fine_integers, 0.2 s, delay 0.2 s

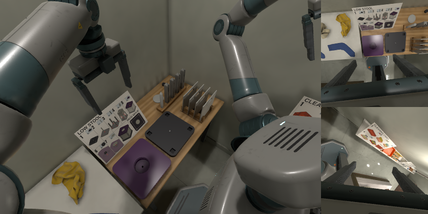R 2 -480 747, -54 -4 -84, -78 -34 52, 128. L 523 -16 650, 0 0 -100, 0 -100 0, 128. Base. Camera 186 161 1018, 39 -48 -79, -81 -58 -5
210,-47983,74740,22296,-15433,-6287,12800,52302,-1600,65010,-31412,-27,25,12800,0,0,0

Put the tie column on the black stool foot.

3610,-43030,77929,16200,-17643,-8859,12800,52286,-1577,65007,-31401,-26,33,12800,-3,4,2
